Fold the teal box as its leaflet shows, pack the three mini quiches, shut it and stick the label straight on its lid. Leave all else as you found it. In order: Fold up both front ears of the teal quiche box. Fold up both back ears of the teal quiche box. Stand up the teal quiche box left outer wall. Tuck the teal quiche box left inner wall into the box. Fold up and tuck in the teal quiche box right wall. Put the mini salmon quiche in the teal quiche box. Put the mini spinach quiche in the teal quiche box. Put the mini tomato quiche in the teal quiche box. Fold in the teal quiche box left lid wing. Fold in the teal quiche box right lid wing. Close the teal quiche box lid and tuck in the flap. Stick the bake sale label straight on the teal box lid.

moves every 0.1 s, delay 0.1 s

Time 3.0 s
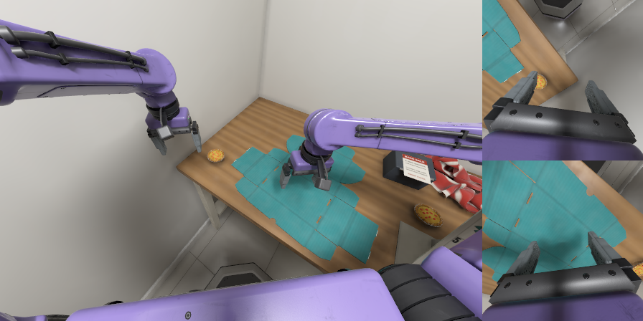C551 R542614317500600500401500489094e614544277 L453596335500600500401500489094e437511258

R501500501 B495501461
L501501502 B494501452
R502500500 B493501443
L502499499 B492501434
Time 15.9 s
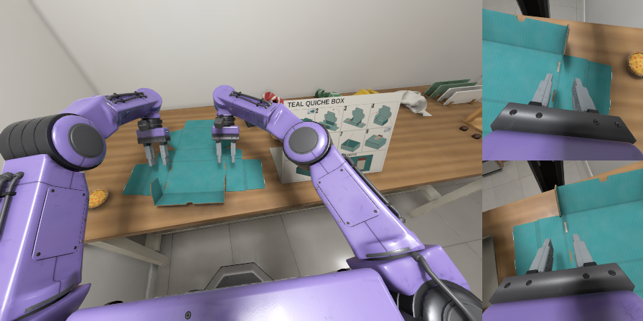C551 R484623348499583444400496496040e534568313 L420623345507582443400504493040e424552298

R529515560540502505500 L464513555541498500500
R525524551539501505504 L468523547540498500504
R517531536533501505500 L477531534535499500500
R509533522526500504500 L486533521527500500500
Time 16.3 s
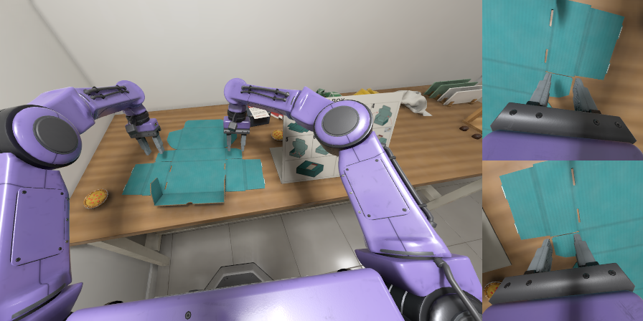C551 R493627366494598481400493496044e548557314 L410627361508598481400507493044e419546294

R504526510516500503500 L493525510517500500500
L498516504
hold
hold
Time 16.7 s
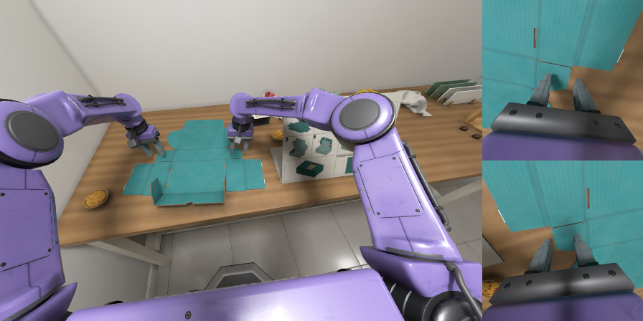C551 R494634370491600499401491494044e554553313 L408634365508600500400508495044e417542291

hold
hold
R500509501 L501509500
R500517501 L502517501501499500500
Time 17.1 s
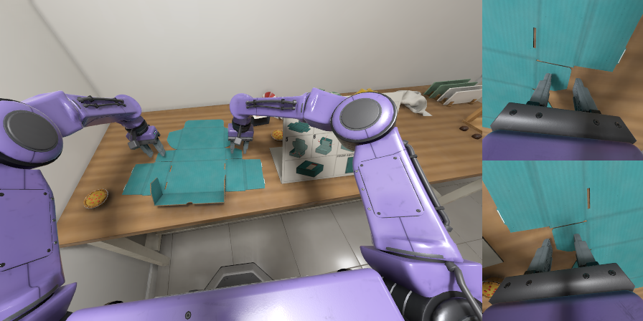C551 R494635370491600500401491494044e555553313 L408635365508600500400508495044e417542291

R499519501 L504519501
R496515501 L506515501
R493509500 L508508501
R490504499 L510504500
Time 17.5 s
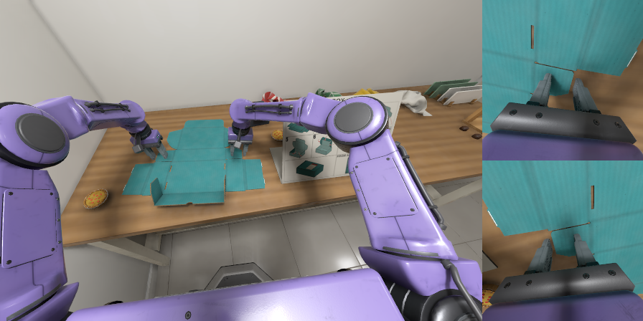C551 R494639370491600500401491494044e553555314 L409639365508600501401508494044e417544292

R490504499500500500500 L509503501
R491502500 L507502501
R493498500 L505497501
R493492500 L505492501
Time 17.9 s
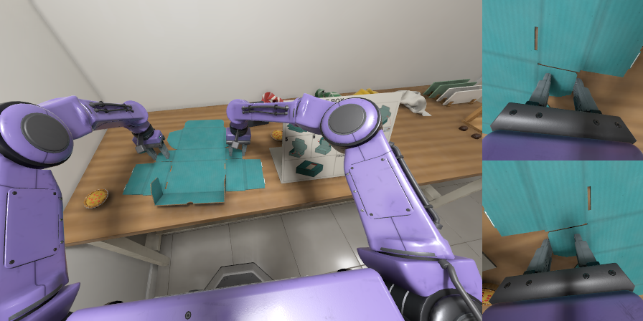C551 R492640371493600500400493494046e551556314 L411640366507600501400507494045e418544293

R492485499e502496499 L507485501
R490478498 L509479500
R488476498 L512476500500500498500
R487477498 L513478500
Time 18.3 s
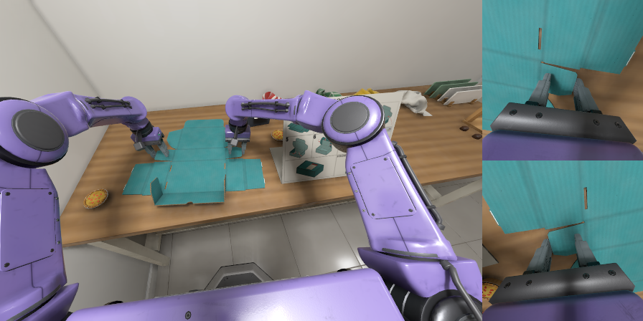C551 R492635370494600500400494494046e551554313 L411635365507600501400507494046e419542292

R497484499 L503484500
R509491499 L491492500
R516506500 L483507500
R518517501 L482518499
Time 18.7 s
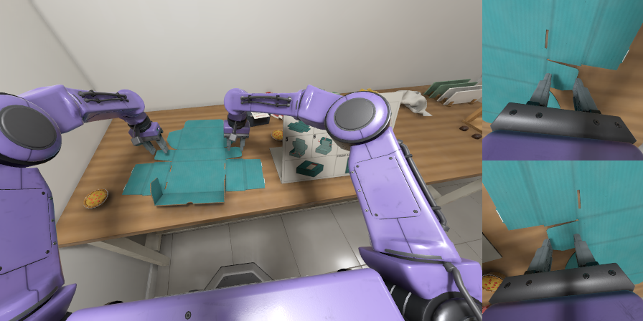C551 R492631370492600500400492494044e551552313 L411630365508600501400508494044e419539290

R510526500499500502500 L489526499500500498500
R502527500 L498527500500500498500
R493520500500500502500e498513505 L507520501
R486510499 L514510501
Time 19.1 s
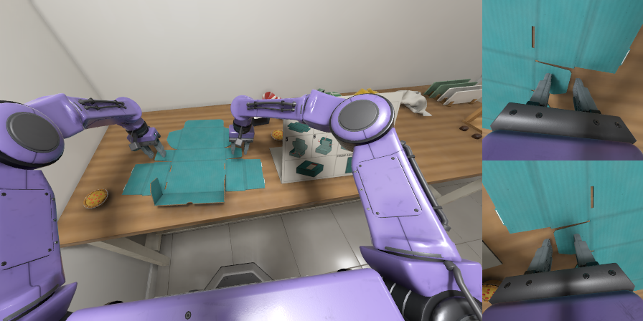C551 R495637370491600499401491495044e554554313 L408638365510600501401510494044e416543291

R486497499 L515497500
R488486499 L513486500
R486477499500501502500 L514477501500500498500
R481471498 L520471501500500497500
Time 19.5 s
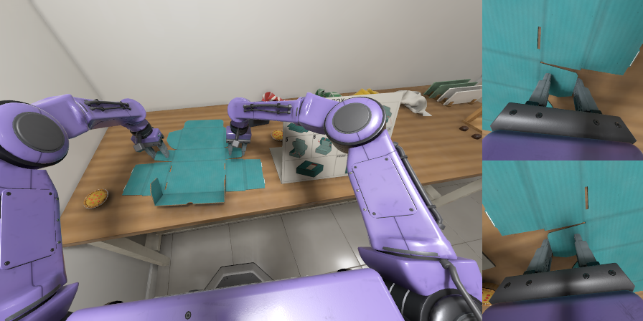C551 R492637371491600500401491494046e553556314 L411637366509600501401509494046e417543292

R474470497500500504500 L526470502500500496500
R468472497499500505488 L532473502500500495488
R465478497 L534479502
R468482500500500503482 L531483502500500497474
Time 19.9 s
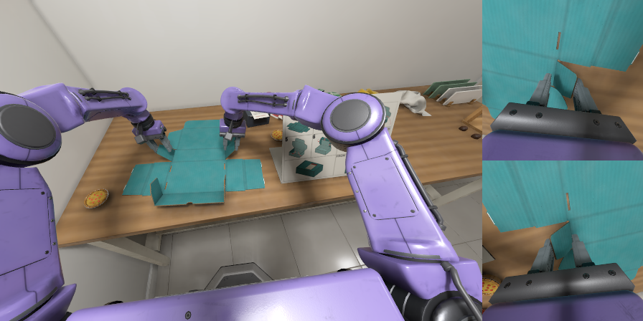C551 R485628370488599499401488495035e549553313 L418628366512599501401512494034e419539290

R468489499500500503500 L531489502501500497500
R467497497500500505500 L533497501501500495500
R465507497500500509500e487516503 L536507502501500491500
R463517498500500512500 L538516502501500488500
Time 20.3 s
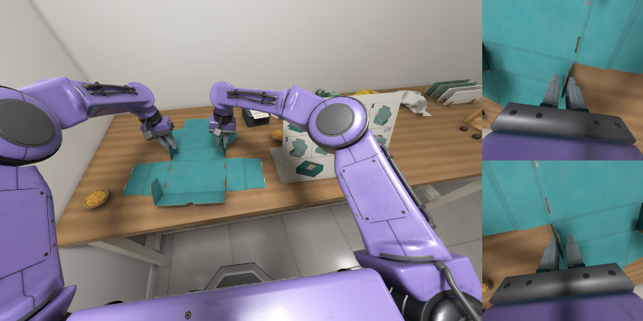C551 R475625369484599499401484495019e543554312 L428625367516599502401516494018e423537289

R465525499499500515500 L535525502500500485500
R471530499499500516500 L529530502501500484500
R479528499499500514500 L520529501501500486500
R488524499500500511500 L512524501501500489500
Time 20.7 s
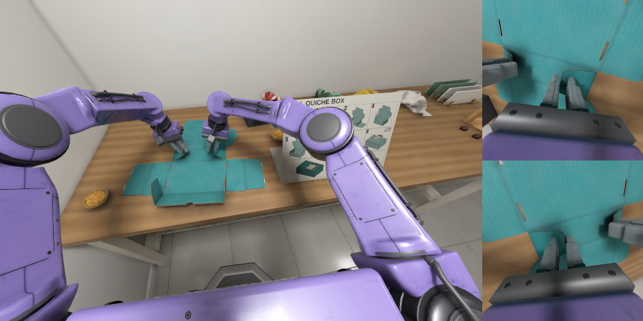C551 R465632369470595498405470495019e541560313 L438632367530595502405530494018e421540291

R494515499 L506515500
R498505499500500503500 L502505500500500498500
R504491500500500496500 L496491499499500504500
R512478500500500489500 L488478499499500511500
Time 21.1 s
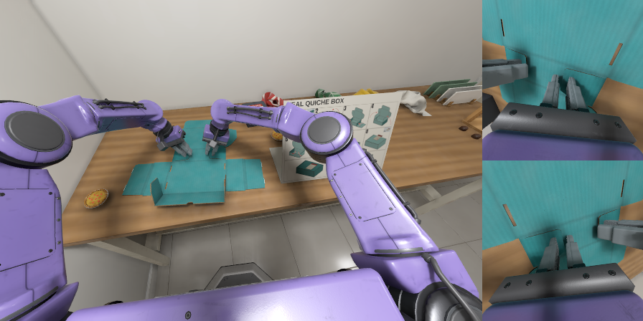C551 R463636369463593498407463495019e543564315 L440636368536593503407537495018e418544293

R524468502501500484500 L476468499499500516500
R534465501501500481506 L467465497499500518506
R541475502501500481500 L460474496499500519500
R541486502501500483500e505485497 L460486498499500517500
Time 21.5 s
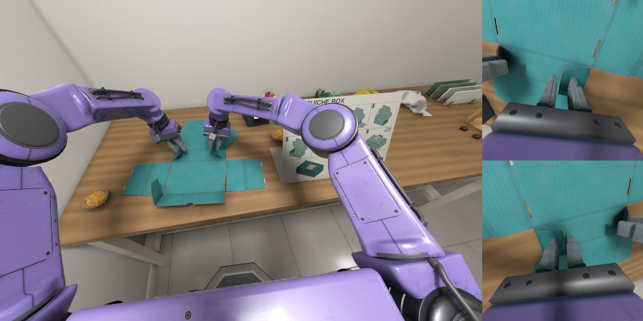C551 R470627369478598499403478495025e541558313 L433628367522598502403522494024e422539291

R531495503500500487500 L469495499499500512500
R519498502 L481499500
hold
L497499499500500502500
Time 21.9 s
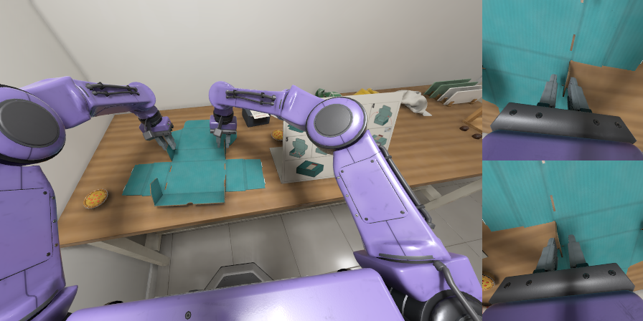C551 R479625369491600499401491494025e542554312 L424625366510600501401510494024e424536289

hold
hold
hold
hold
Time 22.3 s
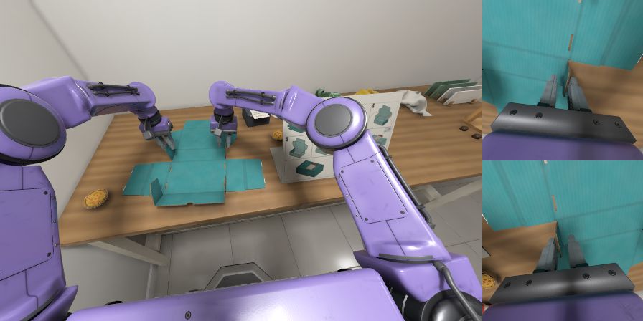C551 R479625370492600499401492494025e542554312 L424625366508600501401508494024e424536289

hold
R498502499500500506520 L499507500489500501500
R497502499500500510500 L498512500479501503503
R499498498500500508500 L497516500474501504500
R501492497500500502500 L498515500475501504500
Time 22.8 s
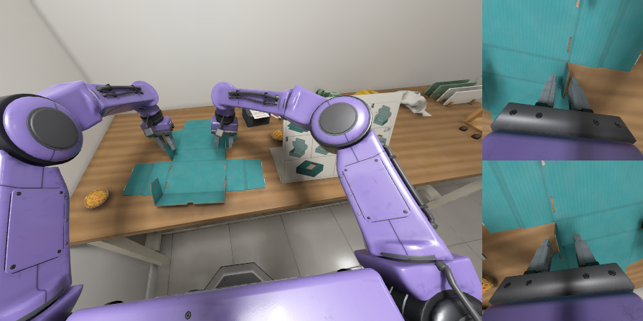C551 R479625370486599499401486494045e544554313 L423627367507599489400506493027e425541293

R503486495500500496500 L498513500477501504500
R504481492501500491500 L496510498482501503500
R505476490501500487500 L496507497488501503500
R506476489501500487485 L497504498494500502473
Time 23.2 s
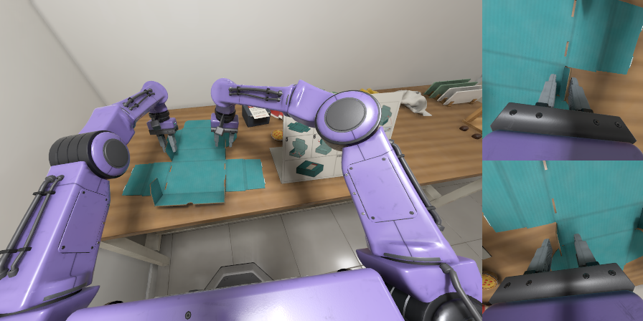C551 R480621368490599500401490494045e545551311 L423631366503594466400501494027e427564302

R505479488500500490500 L499501498498500501500
R504485487500500494472
R502490486 L500500499
R501492488500500499485 L501499500502500500500
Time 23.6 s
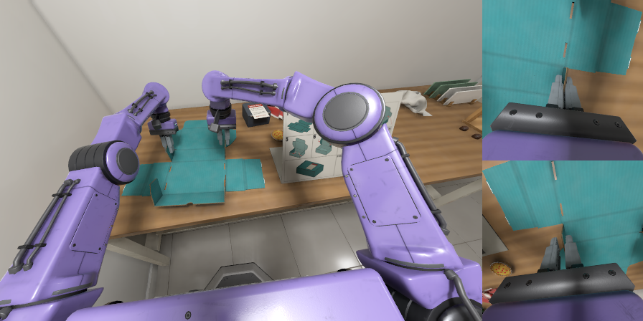C551 R481615364500600500400500494015e542546308 L422631366502593463400500494006e428571303

R501494490 L501498499507500500500
R501495492 L501497497512500501500
R501496493 L500496494516500501500
R501497494 L499495493519500501500
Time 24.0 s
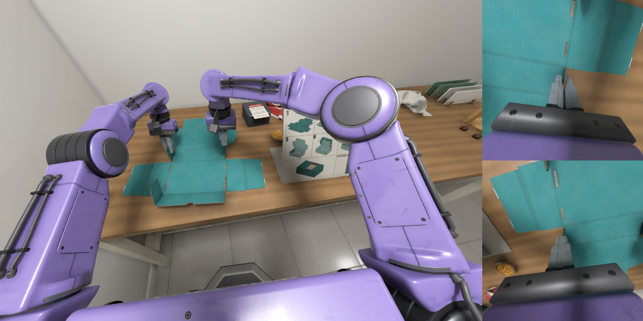C551 R481614361500600500400500494000e543543307 L423631365502595469400500493006e427562301

R500497496 L499495490525500502500
L499495488531500502500
L500495486536500503500
R500501499 L500496484539500503500
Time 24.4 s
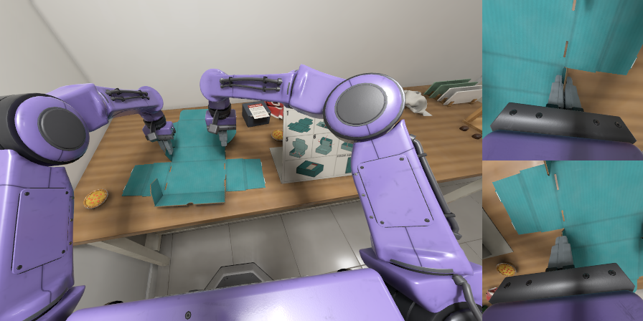C551 R481613360500600500400500494000e544542306 L423630363500600495400500493007e428540292

R500507499 L501498483540501503500
R500513500e503506504 L500499483538501502500
R500517500 L500500487528501501500
R500517501 L500501492516500501500
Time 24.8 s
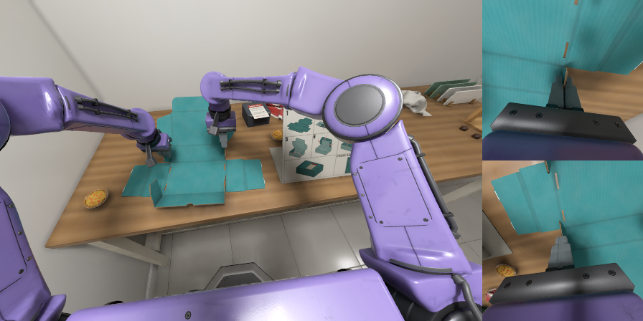C551 R481615360500600500400500494000e544542307 L423628358498594535400500494006e429523278

R500513501
L501502499503500500520
hold
L500501501501500500500
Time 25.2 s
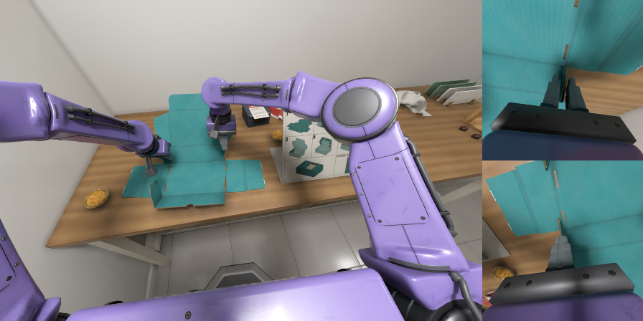C551 R481618360500600500400500494000e544544308 L423629357497590544400500494027e429520274

hold
R500506499 L500498501499500500500
R501508492 L500488500496500500500
R501510485 L500475498492500500500
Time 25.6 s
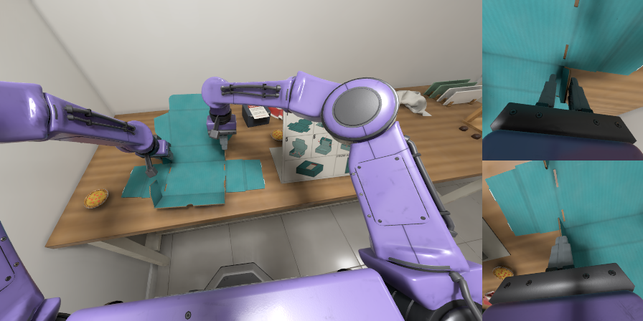C551 R481618360500600500400500494000e544544308 L423629357497590544400500494026e429520274

R501513479 L499460496488500499500
R502515476 L499451491486500499500
R502516475 L500450479486500499500
R502517477 L501455465485500499489
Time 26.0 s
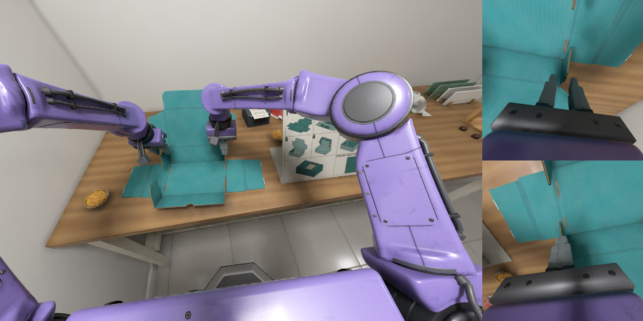C551 R481619354500600501400500494000e546541307 L423617355498594534400500494026e429517270

R502518478 L502470448485500499500
R502519479e505498500 L503486437485500499482e499483461
R501517486 L503502433485500499500e498487465
L503513436485500499495
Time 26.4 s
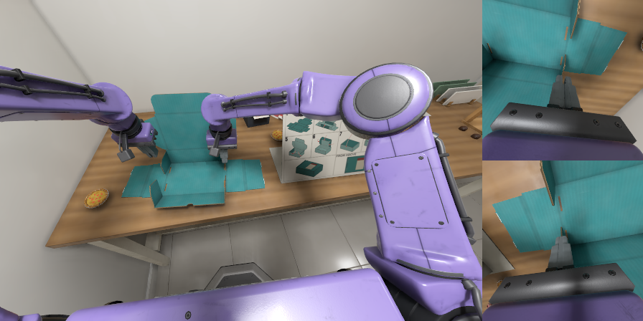C551 R482623348500600501400500494000e548538306 L423607340499598520400500494004e430511260

R500509499 L503520445485500499500
L502523454485500499500
L502518468
L501511482493500500500
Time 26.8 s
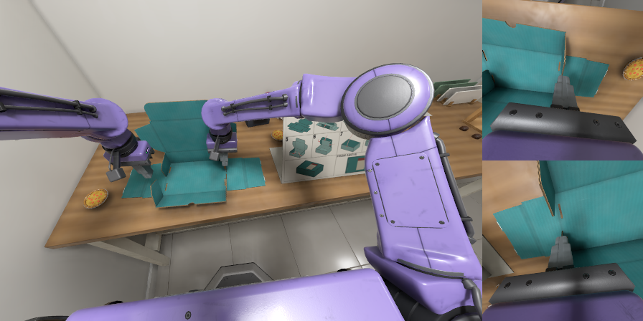C551 R482624346500600500400500494000e549539305 L424613323500600505400500494000e430509252

hold
hold
hold
hold
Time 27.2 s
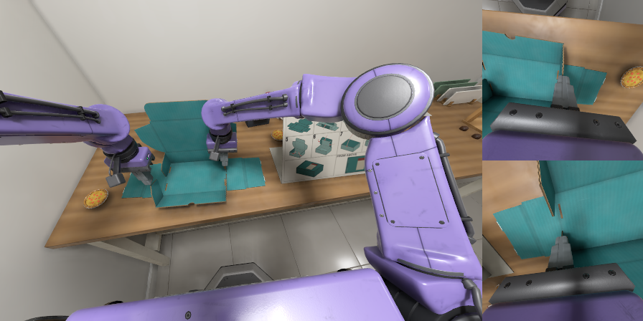C551 R482625346500600501400500494000e549539305 L424614319500600500400500494000e430509252

L502507498500498500500
L503512495499496500500
L503514496
L502511500
L500506509
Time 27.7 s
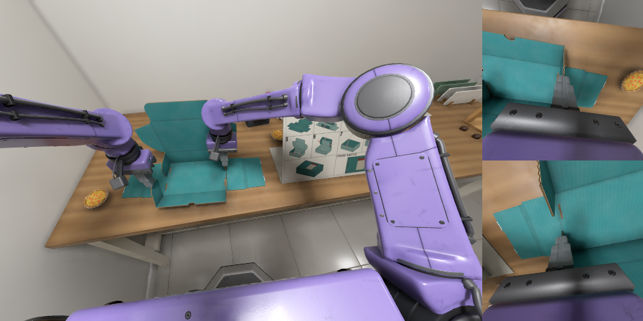C551 R482625346500600501400500494000e549539306 L425617318500600500400500491000e430509254

L499505517500499499500
L498507524
L497509528
L497512529
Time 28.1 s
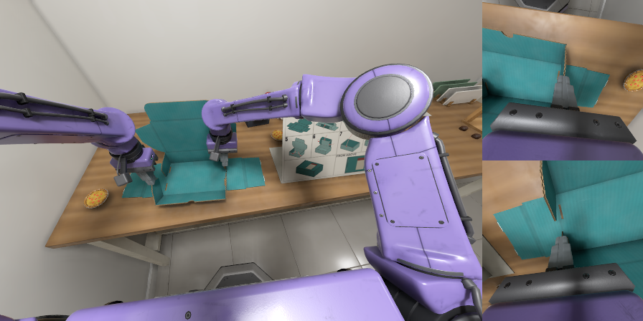C551 R482625346500600501400500494000e549539306 L425618322500600500400500490000e430511257

L497515528500500500500
L497518527
L498520526
L498522524
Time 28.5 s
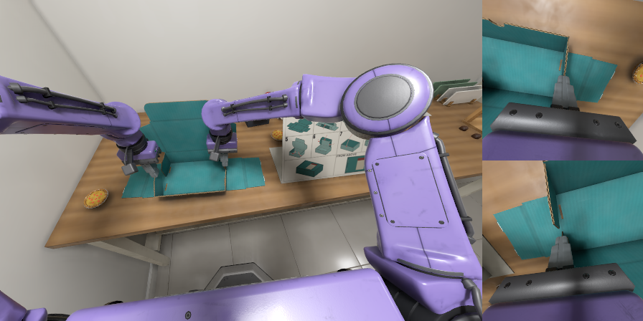C551 R482625346500600500400500494000e549539306 L424620331500600500401500490000e429514265

R500501502 L498523522
R499496502500497500500 L498520515
R499491503500496500526
R499491498500496500500
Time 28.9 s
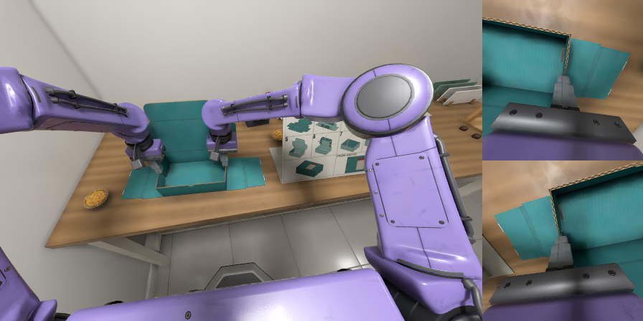C551 R482625346500600500400500494000e549539306 L423625338500600500401500490000e429519272

R500495494
R500500493
hold
hold
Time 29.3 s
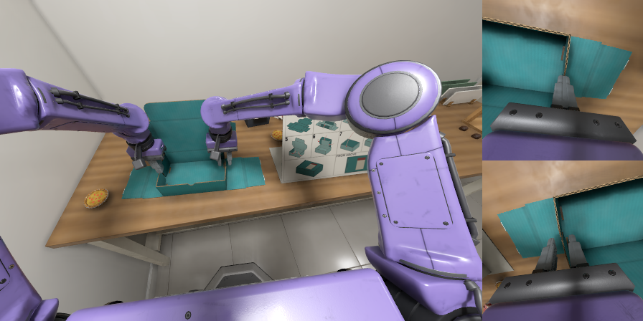C551 R482622345500600501400500491026e549537305 L423625338500600500401500490000e428519273

hold
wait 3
R499502503
R499502504
hold
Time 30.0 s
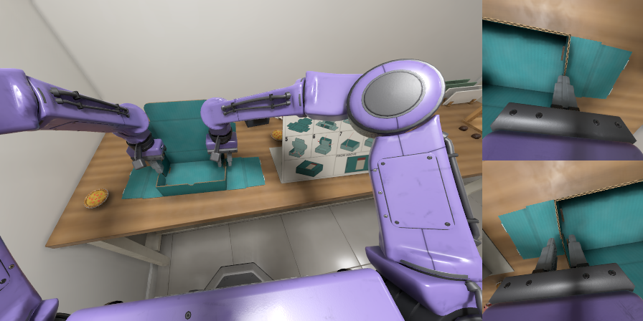C551 R482623344500600501400500490026e549537305 L423625338500600500401500490000e428519273

hold
hold
R498511503499498500500
R498521504
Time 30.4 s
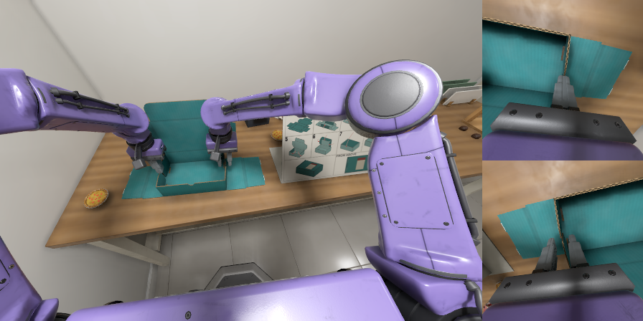C551 R482623344500600500400500490026e549537305 L423625338500600500401500490000e428519273

R497528504499498500500
R497528503
R497521502
R498512501500499500474
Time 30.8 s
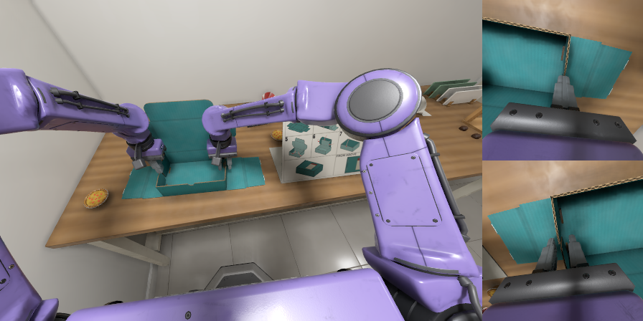C551 R481630345500600500401500489026e548541307 L423625338500600500401500490000e428519273

hold
R499503501
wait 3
L499504502
L499491502499500498500
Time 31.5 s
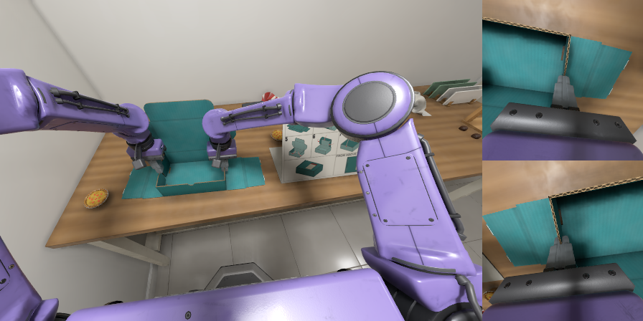C551 R481632345500600500401500488003e547542308 L423625338500600500401500490000e428519273

L497475501499500494500
L489458499497501486500
R500502501500500501500 L477448495496502477500
R502502501499501505500e515504505 L460451493494503471500
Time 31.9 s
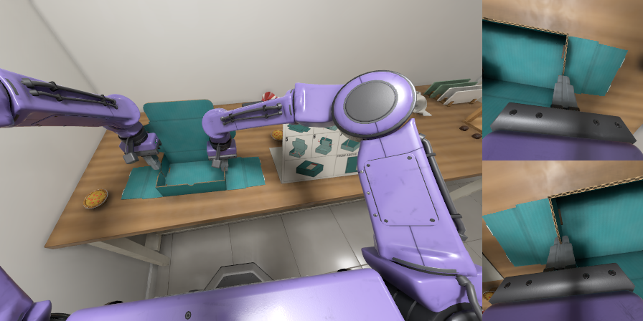C551 R481632345500600500401500488003e547541307 L422618338508600498401508490000e425518270

R503502501498500512500 L445458493494503468500
R506503501497500521500 L436466493493503467500
R509504501496500529500 L434472493493503467500
R511505501495500535500 L439478493494503471500
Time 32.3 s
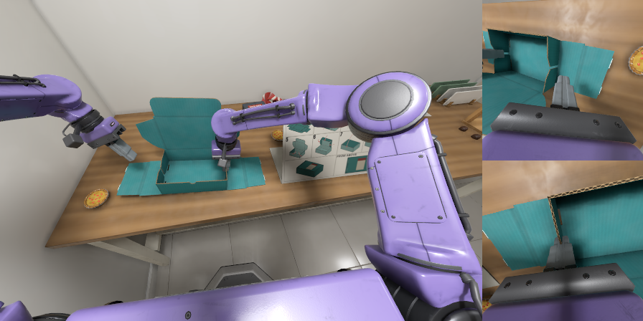C551 R482632345487599499402487488003e554542309 L407605336540591492408539491000e404522264

R512506501495500535500 L447483494495502477500
R509505501496500527500 L469493496497501486500
L494503499
L517511502
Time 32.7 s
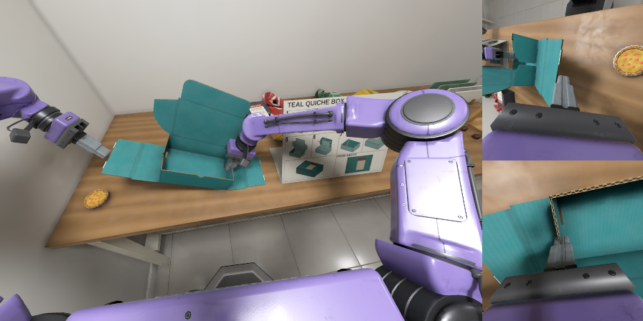C551 R485633345455589495412455489003e576550310 L392600334560579487420559491000e389534266

R501503500 L532514504
L535502504
L532488504500500499500
R500502500500500498500 L523482503500500498500
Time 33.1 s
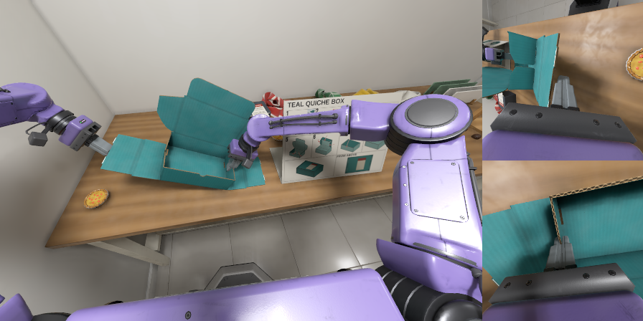C551 R486633345452588494413452489003e579552310 L401602335561578486420560490000e390534266

R499502500500500496500 L515484502501500496510
R498501500500500492500e485493501 L509494501501500494500
R497501499501500489500 L506502501501500493520
R495501499501500485500 L505512501501500493500
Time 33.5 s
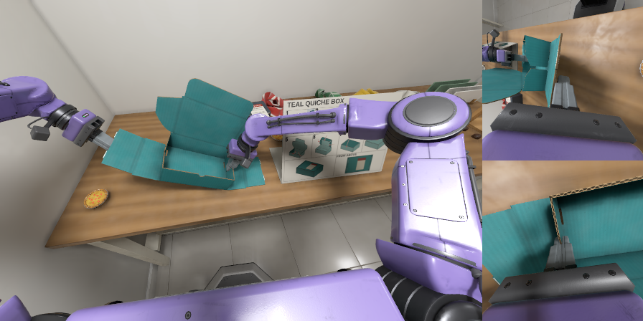C551 R485632345455589495411455489003e577551310 L406598336564576487423563491000e391532265

R494501499502500482500 L505521501501500493530
R493501499502500479500 L507529501501499493500
R493501499502500477500 L510535502502499493510
R493502499502500477500e449488496 L515539502503498494500
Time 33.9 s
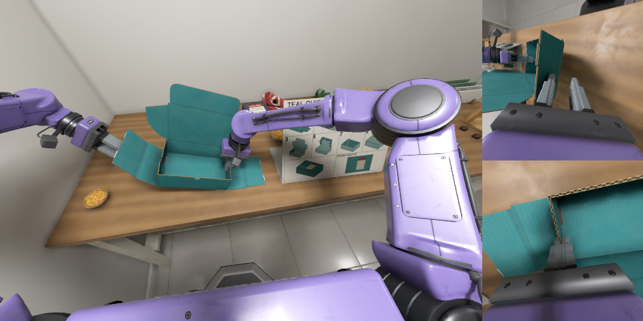C551 R484632345472596497405472488003e568546310 L407604336569571488428569491040e389535266

R493502499502500478500e452493496 L519539503503497496506
R495502499502500481500 L526536503504496497500
R496503499501500486500 L532531504505495498500
R498503500501500491500 L535525504505495500500
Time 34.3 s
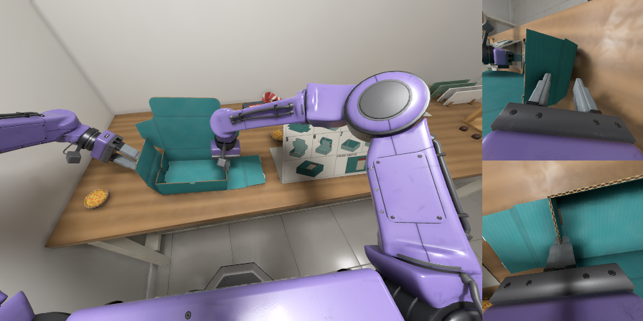C551 R482632345494600499401494488003e553542308 L414615337573568492432573492045e388539268

L534520504505495502500
L525513503
L515508502502498502500
hold
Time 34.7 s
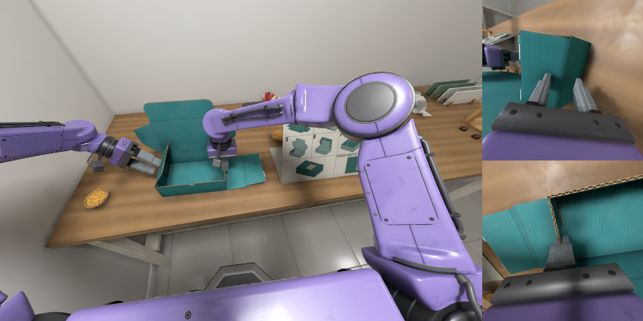C551 R481632345500600500401500488003e548542308 L423621338573569499431572492045e388538268

hold
hold
hold
L509506501501498505496
